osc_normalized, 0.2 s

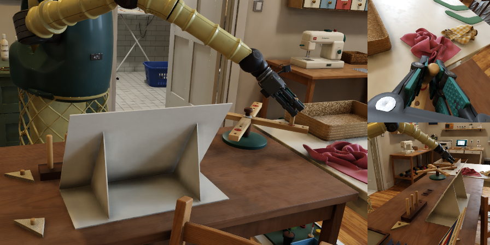R 1028 271 160, 69 35 -63, 46 -89 0, 15. Camera 1692 -1020 567, -64 69 -33, 71 70 8

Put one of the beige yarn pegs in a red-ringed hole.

[-0.002, 0.000, -0.002, 0.000, 0.000, 0.000, 0.40]
